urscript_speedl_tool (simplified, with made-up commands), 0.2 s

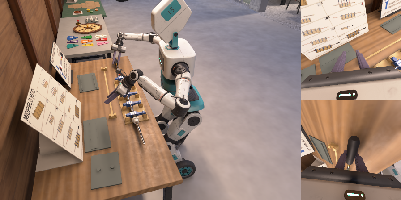R -338 960 1904, -22 79 -58, 88 42 24, 31. L -270 812 1132, -71 70 9, 13 0 99, 41. Base. Camera 994, -1 59 81, 100 2 0

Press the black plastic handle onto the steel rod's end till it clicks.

right: speedl(in_tool([-0.018, 0.002, 0.019, 0.00, 0.00, 0.00]), a=5)
right: rq_move(255)
left: speedl(in_tool([0.000, 0.000, 0.000, 0.00, 0.00, 0.00]), a=5)
left: rq_move(173)
set_base([0.000, 0.000, 0.00])
